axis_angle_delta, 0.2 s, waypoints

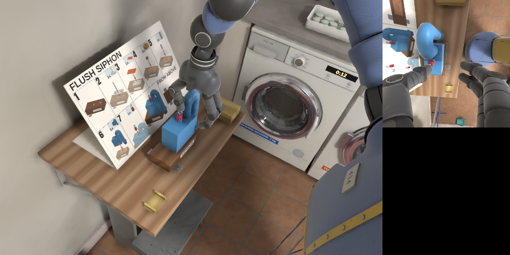R 540 -202 193, 4 -1 -100, -96 27 -4, 61, tips 0 -43 176, 15 40 178, -15 41 178. Camera 407 398 828, 14 -64 -75, -95 -31 8

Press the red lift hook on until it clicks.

position: -0.3 -0.1 -1.4; rotation: 0.23 0.97 0.08 2.4; gripper: 5.8; thumb: 0.0 0.4 0.1; index: 0.0 0.0 0.0; middle: 0.0 -0.1 0.0
